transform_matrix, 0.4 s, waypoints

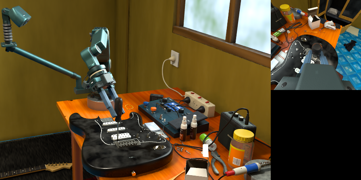R 455 -96 883, 62 25 -74, 38 -92 0, 26. Camera 1474 -485 1359, -86 38 -34, 40 92 3
matrix: 0.686 0.381 0.619 0.455 0.284 -0.925 0.254 -0.096 0.670 0.002 -0.743 0.883; gripper: 0.026

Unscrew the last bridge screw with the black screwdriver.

matrix: 0.742 -0.037 0.669 0.454 -0.027 -0.999 -0.025 -0.095 0.669 0.001 -0.743 0.884; gripper: 0.000
